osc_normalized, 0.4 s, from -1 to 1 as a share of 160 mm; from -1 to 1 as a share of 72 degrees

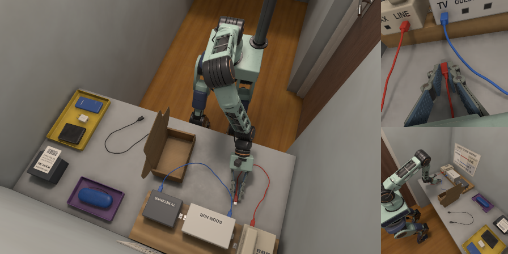R 622 179 22, 82 9 -57, 10 -99 -1, 15. Base. Camera 888 78 1173, -42 -14 -90, -26 97 -3

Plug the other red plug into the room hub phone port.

[-0.117, 0.025, 0.270, -0.002, -0.003, -0.040, 1.00, 0.000, 0.000, 0.000]
